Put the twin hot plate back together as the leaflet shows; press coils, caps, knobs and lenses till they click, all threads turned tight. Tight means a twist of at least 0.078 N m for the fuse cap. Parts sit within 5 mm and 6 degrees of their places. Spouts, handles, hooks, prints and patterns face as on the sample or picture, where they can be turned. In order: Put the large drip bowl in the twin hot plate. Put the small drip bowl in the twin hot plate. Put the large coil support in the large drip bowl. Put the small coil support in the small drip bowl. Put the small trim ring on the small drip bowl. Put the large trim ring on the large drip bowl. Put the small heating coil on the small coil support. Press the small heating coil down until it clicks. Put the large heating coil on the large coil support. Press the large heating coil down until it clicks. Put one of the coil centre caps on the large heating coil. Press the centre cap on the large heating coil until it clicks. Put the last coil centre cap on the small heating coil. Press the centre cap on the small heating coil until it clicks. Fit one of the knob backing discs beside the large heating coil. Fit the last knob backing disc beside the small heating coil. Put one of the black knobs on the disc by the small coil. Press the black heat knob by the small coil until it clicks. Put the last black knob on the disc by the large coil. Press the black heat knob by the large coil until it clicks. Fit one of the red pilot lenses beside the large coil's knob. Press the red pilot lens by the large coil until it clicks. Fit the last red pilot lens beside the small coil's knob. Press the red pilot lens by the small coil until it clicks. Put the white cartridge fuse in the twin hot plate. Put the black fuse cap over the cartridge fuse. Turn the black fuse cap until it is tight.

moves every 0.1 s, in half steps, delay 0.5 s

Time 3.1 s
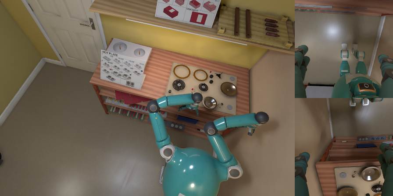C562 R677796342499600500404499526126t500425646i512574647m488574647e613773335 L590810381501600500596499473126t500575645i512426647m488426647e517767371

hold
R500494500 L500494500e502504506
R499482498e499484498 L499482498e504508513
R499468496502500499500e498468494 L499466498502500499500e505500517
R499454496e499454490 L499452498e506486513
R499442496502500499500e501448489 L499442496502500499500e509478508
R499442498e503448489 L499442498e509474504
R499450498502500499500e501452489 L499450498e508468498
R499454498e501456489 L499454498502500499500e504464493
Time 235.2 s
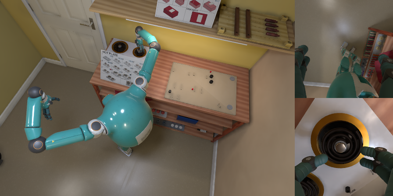C562 R487832564500600499547499412056t500463635i512536636m488536636e522760499 L343781371500600501520499598126t500575645i512426647m488426647e353749301

hold
hold
hold
R500498500
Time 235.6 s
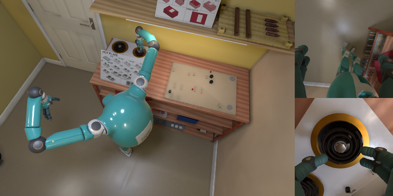C562 R487832564500600499547499412056t500463635i512536636m488536636e520757499 L343781371500600501520499598126t500575645i512426647m488426647e353749301

R510490497
R523484494
R554488486500498500500e556510482
R583496481500496500500
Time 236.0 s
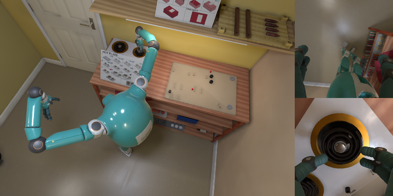C562 R487832564500600499547499412056t500463635i512536636m488536636e519756499 L343781371500600501520499598126t500575645i512426647m488426647e353748301

R606502477500494500500
R610500473500492500500
R615502469500492500500
R616502471498490501500
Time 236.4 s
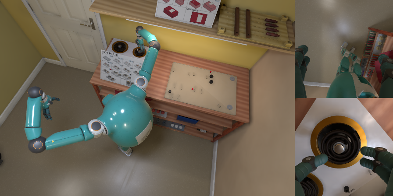C562 R489830563500600499547499412056t500463635i512536636m488536636e522756498 L343781372500600501520499598126t500575645i512426647m488426647e353748301

R616502471498490501500
R615500472500490500500e552516457
R615500472500490500500e547518456
R616502471499490498500e538514461
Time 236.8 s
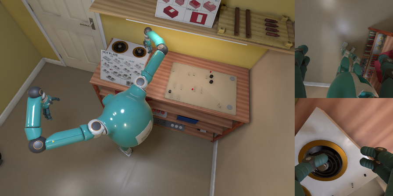C562 R510830559500600500551500414056t500463635i512536636m488536636e538759490 L343781371500600501520499598126t500575645i512426647m488426647e353749301

R618502472499492498500e530512464
R615502472500492500500
R608510473500494500500
R599522475500494497500
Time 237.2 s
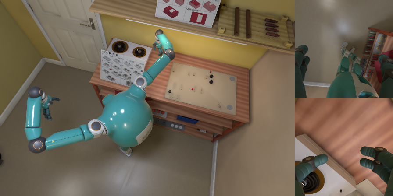C562 R535830553499600500557500418056t500463635i512536636m488536636e551761480 L343781371500600501520499598126t500575645i512426647m488426647e353749301

R575536484
R551546489500498500500
R529546494500498500500
R513538497e500518503
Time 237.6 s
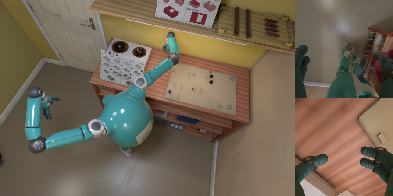C562 R560830547499600500563501422056t500463635i512536636m488536636e559764472 L343781371500600501520499598126t500575645i512426647m488426647e353749301

R503520500
hold
hold
hold
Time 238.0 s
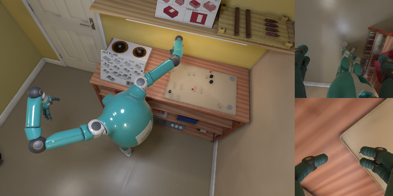C562 R577837543499600500565500424056t500463635i512536636m488536636e560767471 L343781371500600501520499598126t500575645i512426647m488426647e353749301

B500500499
B498498494
B495495483
B491491470
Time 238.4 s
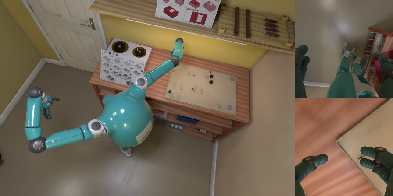C562 R579842543500600500565500424056t500463635i512536636m488536636e560769472 L343781371500600501520499598126t500575645i512426647m488426647e353749301

B487487458
B483484448
B480482440
B478480433
B476479428
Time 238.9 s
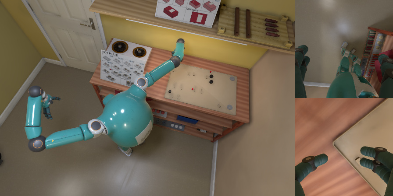C562 R584842541500600500564500423056t500463635i512536636m488536636e563769470 L343781374501600501522499598126t500575645i512426647m488426647e353749304

B475478424
B475478423
B476478424
B476479427
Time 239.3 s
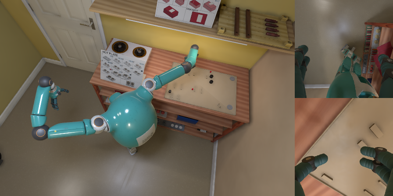C562 R617842521500600500551500414056t500463635i512536636m488536636e586769454 L354781393501600501536499593126t500575645i512426647m488426647e352749322

B478480432
B481482439
B483484447
B486487458
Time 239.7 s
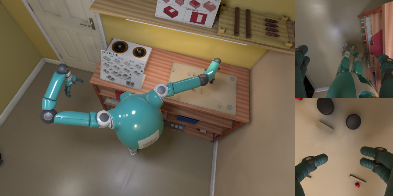C562 R660842482500600500531500405056t500463635i512536636m488536636e614769425 L375781416501600500556499583126t500575645i512426647m488426647e357749348

B490491469
B495495481
hold
hold
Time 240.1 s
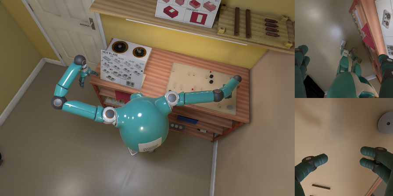C562 R691842439500600501510501401056t500463635i512536636m488536636e634769392 L399781434501600500572499569126t500575645i512426647m488426647e367749370

hold
hold
hold
hold
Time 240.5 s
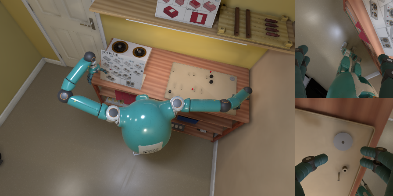C562 R702842416500600501500501400056t500463635i512536636m488536636e641769375 L411781440500600500579499561126t500575645i512426647m488426647e373749380

hold
R500502500
R502512502
R504524503
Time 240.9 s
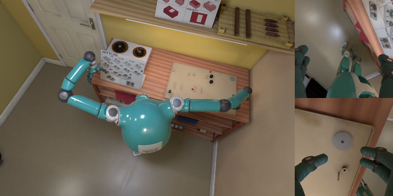C562 R702842417500600500500500400056t500463635i512536636m488536636e641769375 L411781440501600500579499562126t500575645i512426647m488426647e373749380

R504530503e503520509
R504530503e504536503
R503534505502500502500e502566500
R499542504e500572500
R499548504500500502500e497562508
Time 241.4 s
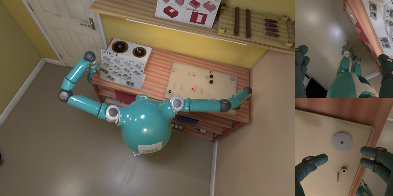C562 R702843417500600500500500400056t500463635i512536636m488536636e641769376 L411781440501600500579499561126t500575645i512426647m488426647e373749380

R500538502e496548510
R500526502e497532508
R500520500e499518506
R500512502e499512504
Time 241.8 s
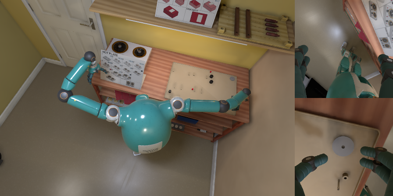C562 R703849417500600501500501400056t500463635i512536636m488536636e642778377 L411781440501600500579499561126t500575645i512426647m488426647e373749380

Re500510502
hold
hold
Rt500498501
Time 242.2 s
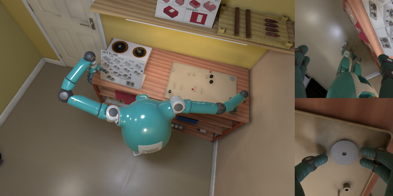C562 R703858417499600501500501400056t500463635i512536636m488536636e641789379 L411781440501600500579499561126t500575645i512426647m488426647e373749380

Rt500499500i500498498m500498498
R501508496t500504496i500494495m500495495
R503510492m500495495
R504508490i500495497m500496497
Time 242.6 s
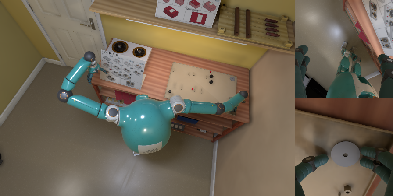C562 R703858418499600501500501400055t500464634i512536636m488536636e641790379 L411781440501600500579499561126t500575645i512426647m488426647e373749380

R501506494i500496499m500496499
Rt500502500i500495500m500495500
R500504498t500503500i500495500m500495500
Rt500503500i500495500m500495500
Rt500499501i500499500m500499500
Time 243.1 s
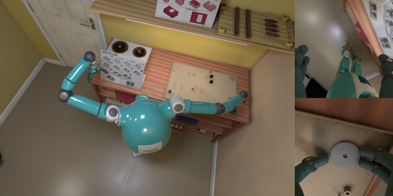C562 R704859418499600501500501400049t500466631i512532632m488532632e640790379 L411781440501600500579499562126t500575645i512426647m488426647e373749380

R500502500t500502500i500498499m500498499
R500488500t500503500i500497499
R500468502t500503499m500497499
R497440508t500504498
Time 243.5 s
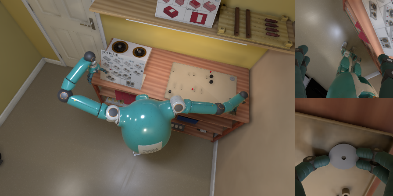C562 R704860417499600501500501400043t500468630i512527631m488527631e640791379 L411781440501600500579499561126t500575645i512426647m488426647e373749380

R488420512i500497499m500497499
R471412530t500505498i500496499e502466478
R452414547m500496498e501474482
R437430562e500468488
R427448573e500456498
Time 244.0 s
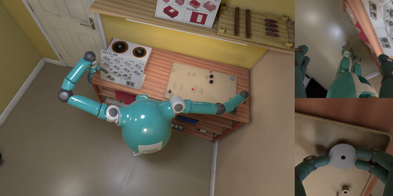C562 R704857417499600501500501400042t500468630i512527631m488526631e641789378 L411781440501600500579499561126t500575645i512426647m488426647e373749380

R418470579e501462508
R413490581
R413498583502498502500
R415500583
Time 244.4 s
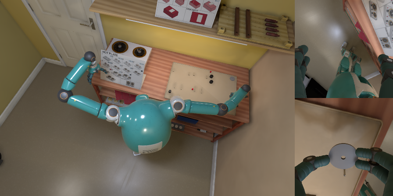C562 R698839423499600501500501400042t500468630i512527631m488527631e641781373 L411781440501600500579499562126t500575645i512426647m488426647e373749381

R415498583
R415496581e495456554
R417496581e491446567
R415498583500498502500e486454573
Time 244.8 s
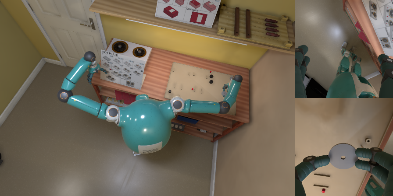C562 R680831439499600500501500400042t500468630i512527631m488527631e641774375 L411781440501600500579499561126t500575645i512426647m488426647e373749380

R413498585e483464576
R413500583e479472578
R415498583e474476579
R415500583500498500500
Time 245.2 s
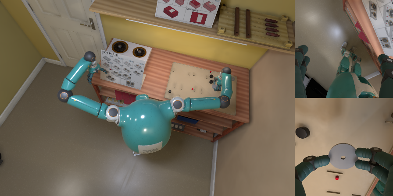C562 R661831457499600501501501400042t500468630i512527631m488527631e641767385 L411781440501600500579499561126t500575645i512426647m488426647e373749380

R415498583
R415498583
R415498581
R413498583502498500500
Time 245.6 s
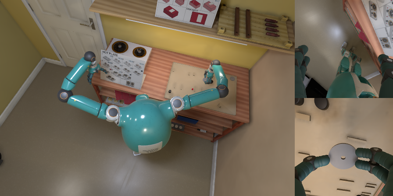C562 R641831475498600500502500400042t500468630i512527631m488527631e637759401 L411781440501600500579499561126t500575645i512426647m488426647e373749380

R415498581e438496581
R420500576e432498576
R430498567
R442496557
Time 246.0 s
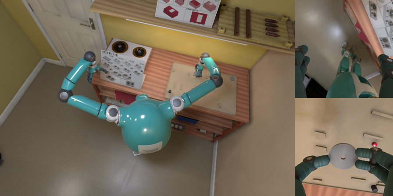C562 R622831492497600499503499400042t500468630i512527631m488527631e629755420 L411781440501600500579499561126t500575645i512426647m488426647e373749380

R456500541
R466500531
R483500519
hold
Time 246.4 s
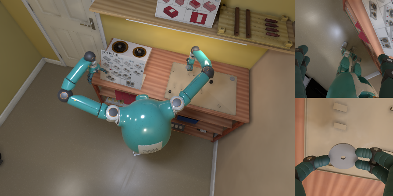C562 R604831509497600499504499400042t500468630i512527631m488527631e615755438 L411781440501600500579499561126t500575645i512426647m488426647e373749381

R500500500
hold
hold
B502503506
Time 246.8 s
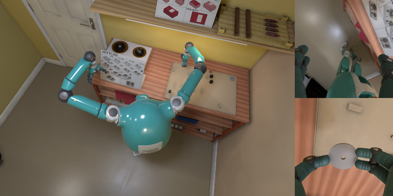C562 R593831519497600499504499400042t500468630i512527631m488527631e605757447 L411781440501600500579499561126t500575645i512426647m488426647e373749380

B505509520
B509516537
B513523552
B515528562
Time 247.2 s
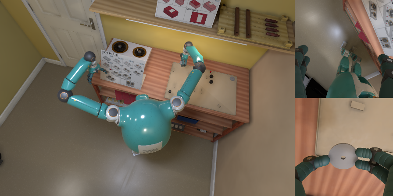C562 R592831520497600499504500400042t500468630i512527631m488527631e604757448 L411781440501600500579499561126t500575645i512426647m488426647e373749380

B516530566
B515529565
B514526558
B511521547
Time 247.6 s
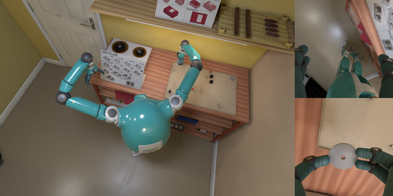C562 R581831526496600499510500400042t500468630i512527631m488527631e596757454 L404781436500600500575500566126t500575645i512426647m488426647e369749374

B507514531
B503506515
B504503510
B509505521
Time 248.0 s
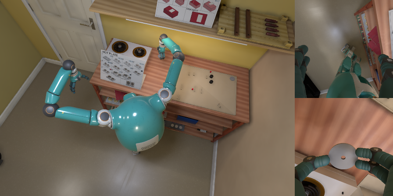C562 R534831542497600498529499404042t500468630i512527631m488527631e563757474 L377781419501600501561499579126t500575645i512426647m488426647e356749352

Rt500506498i500495498m500497500 B516511539
B521517554
B525520563
B527521567
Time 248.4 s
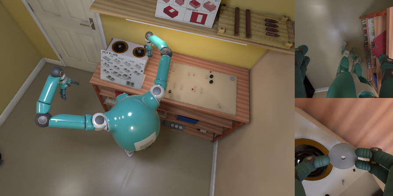C562 R508831546498600498538499408042t500468630i512527631m488527631e545757482 L365781408501600501553499585126t500575645i512426647m488426647e351749339

B526520564
B522517556
B517514545
B511509530
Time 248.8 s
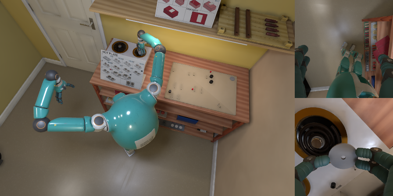C562 R484831551497600498548500412042t500468630i512527631m488527631e526758491 L356781399500600501544499590126t500575645i512426647m488426647e348749329

B505503512
hold
hold
hold
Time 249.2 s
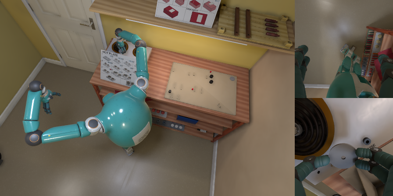C562 R436831553498600497563499423042t500468630i512527631m488527631e490757502 L339781380500600501526499597126t500575645i512426647m488426647e345749309

hold
hold
hold
hold
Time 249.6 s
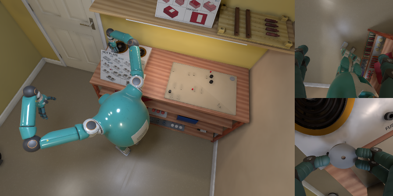C562 R423831552498600498568499426042t500468630i512527631m488527631e479757504 L335781373500600501521499598126t500575645i512426647m488426647e345749303

hold
hold
R502508499
R502520499
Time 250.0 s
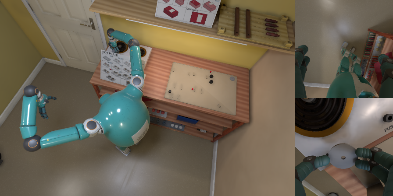C562 R423831552498600498567500426042t500468630i512527631m488527631e479757504 L336781374500600501521499598126t500575645i512426647m488426647e345749304

R503532497498500501500
R500536497
R502532499
R502526499
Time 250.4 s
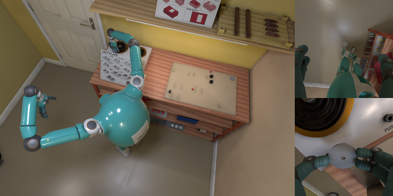C562 R423831552498600498567500426042t500468630i512527631m488527631e479757504 L336781374500600501521499598126t500575645i512426647m488426647e345749304

R500518500
R500512500
R500506500
hold
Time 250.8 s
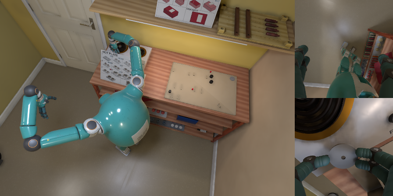C562 R424838551497600497567499426042t500468630i512527631m488527631e480760505 L336781374500600501521499598126t500575645i512426647m488426647e345749304

hold
R500502500
R500504500
R500508500498500501500
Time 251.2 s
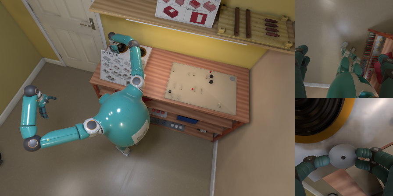C562 R424842551497600497567499426042t500468630i512527631m488527631e479762505 L336781374500600501521499598126t500575645i512426647m488426647e345749303

R500510500
R500512500
R499510498
R500510500
R500512500
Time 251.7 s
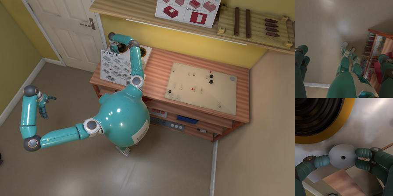C562 R424842551497600497567499426042t500468630i512527631m488527631e479762505 L336781374500600501521499598126t500575645i512426647m488426647e345749303

R500512500
R500512500
R500510500m500496498
R500500500
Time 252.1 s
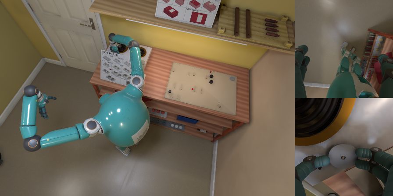C562 R424845551497600496567499426042t500468630i512527631m488527631e479763505 L336781374500600501521499598126t500575645i512426647m488426647e345749303

hold
hold
hold
hold
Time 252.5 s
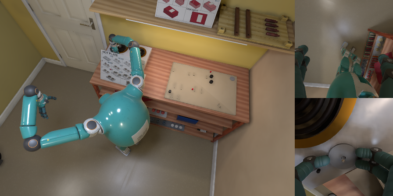C562 R424847551496600496567500426042t500468630i512527631m488527631e479765506 L336781374500600501521499598126t500575645i512426647m488426647e345749303

hold
Rt500505498i500496499
R500498500t500502499i500498499m500498499
Rt500500501i500501500m500501500
Rt500499502i500502500m500502500
R500498500t500498504i500503500m500503500
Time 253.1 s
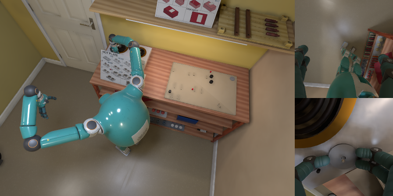C562 R424847551497600496567499426042t500468630i512527631m488527631e479765506 L336781374500600501521499598126t500575645i512426647m488426647e345749304

Rt500498502i500505501m500506501
hold
Rt500499499
hold
R500498500t500498501i500504504m500504504
R500484500
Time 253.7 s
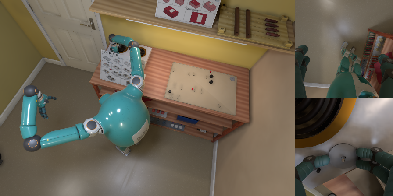C562 R424846551497600496567499426044t500467632i512528631m488528631e479764506 L336781374500600501521499598126t500575645i512426647m488426647e345749303

R500466500t500498502
R498446494m500500501
R497436487
R492446472
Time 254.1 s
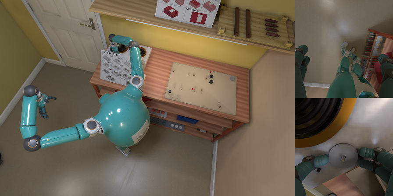C562 R424846551497600496567499426050t500466632i512532632m488533632e479764506 L336781374500600501521499598126t500575645i512426647m488426647e345749303

R490468461t500499501
R489488459
R491496471
R494500484
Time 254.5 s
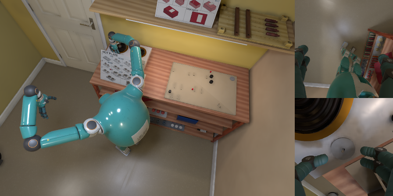C562 R423837550496600496567500426055t500464634i512536636m488536636e480761505 L336781374500600501521499598126t500575645i512426647m488426647e345749303

hold
hold
hold
B498499499
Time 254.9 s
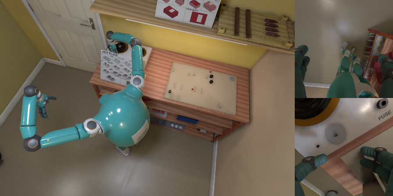C562 R422831543497600497567500426056t500463635i512536636m488536636e484755504 L336781374500600501521499598126t500575645i512426647m488426647e345749303

B490495496
B479489492
B469482488
B460477484
B452474480
